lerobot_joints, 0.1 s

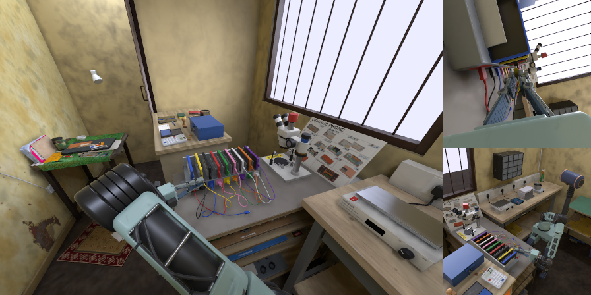R joints -47 54 -16 95 -67 90 56, 545 40 913, 32 -95 -1, 1 0 100, 11. Torso joints 228. Base. Camera 6 107 1391, 83 -27 -48, -31 -95 0
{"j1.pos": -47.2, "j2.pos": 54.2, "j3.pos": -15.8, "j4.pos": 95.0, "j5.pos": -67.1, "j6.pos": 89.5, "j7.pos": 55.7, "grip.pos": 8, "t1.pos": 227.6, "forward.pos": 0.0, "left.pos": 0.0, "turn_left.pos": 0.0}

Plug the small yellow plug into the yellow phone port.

{"j1.pos": -46.9, "j2.pos": 54.4, "j3.pos": -15.9, "j4.pos": 94.3, "j5.pos": -67.2, "j6.pos": 89.4, "j7.pos": 55.2, "grip.pos": 0, "t1.pos": 227.6, "forward.pos": 0.1, "left.pos": 0.0, "turn_left.pos": 0.0}
